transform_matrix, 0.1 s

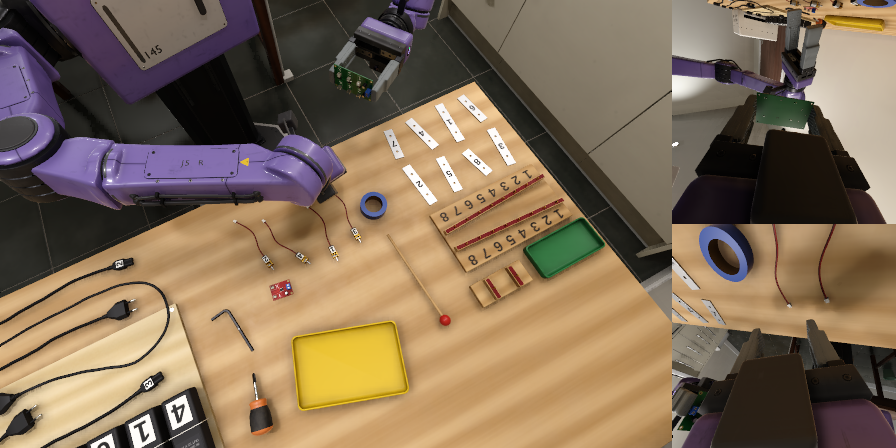R 512 67 63, -27 33 -90, -13 -94 -31, 62. L 442 194 168, 37 -93 0, 93 37 2, 74. Camera 770 -75 634, -28 17 -95, 59 80 -3
right matrix: 0.953 -0.131 -0.275 0.512 -0.033 -0.942 0.334 0.067 -0.302 -0.309 -0.902 0.063; gripper: 0.062
left matrix: 0.018 0.928 0.373 0.442 0.008 0.372 -0.928 0.194 -1.000 0.020 -0.001 0.168; gripper: 0.074

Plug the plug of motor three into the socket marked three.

right matrix: 0.994 0.086 -0.074 0.519 0.098 -0.977 0.188 0.070 -0.056 -0.194 -0.979 0.048
left matrix: 0.003 0.927 0.374 0.441 0.000 0.374 -0.927 0.194 -1.000 0.003 0.001 0.168; gripper: 0.064
